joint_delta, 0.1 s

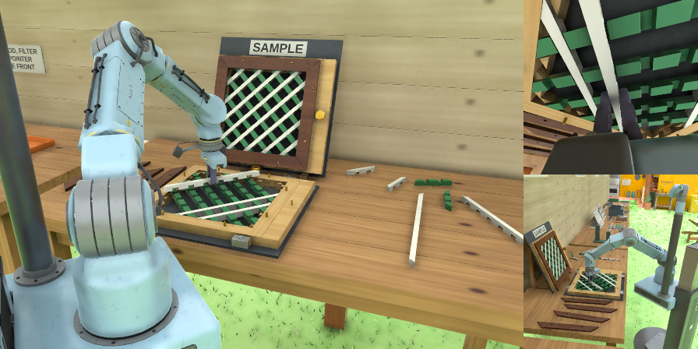R joints -76 55 -38 89 25 58 11, 408 461 56, 0 0 -100, -7 -100 0, 11. Torso joints 516. Base. Camera -24 -606 524, 45 81 -37, 87 -49 0

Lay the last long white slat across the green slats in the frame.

R500501501503503496500489 B500500500
